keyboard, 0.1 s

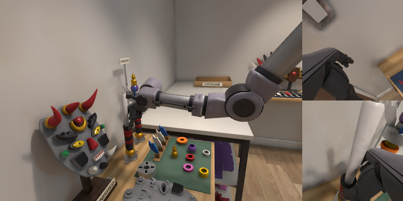R -126 329 674, -34 92 -19, -37 6 93, 22, tips 15 21 124, 23 70 125, 5 45 63, -12 43 55, -28 41 51. L -323 218 -52, 0 100 0, 94 0 -34, 96, tips 15 12 123, 26 -105 124, 5 -106 125, -16 -106 122, -40 -102 103. Base. Camera 500, -2 30 95, 100 6 0

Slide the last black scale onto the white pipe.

R> d11 f1 w2 e1 x1
